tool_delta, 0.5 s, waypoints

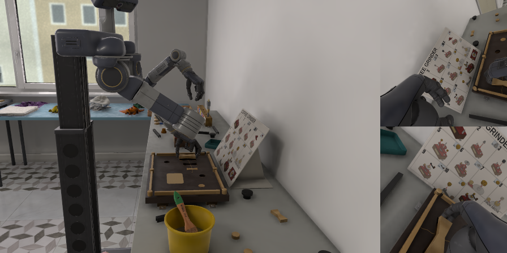R -4 488 1282, -1 100 1, 100 1 9, 73, tips 15 4 124, 24 92 126, 6 92 125, -10 43 56, -22 41 51. L 26 244 1463, 1 100 0, -82 1 57, 21, tips 15 -29 124, 24 -65 126, 7 -65 126, -10 -40 66, -21 -39 60. Base. Camera 555, 1 26 96, 100 -2 0

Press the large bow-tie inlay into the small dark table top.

R501503507500500501485t501523499i499489500m499488499r500500500l500500500 L500500500500500500499t500500500i499501500m500500500r500500500l500500500 B500500500
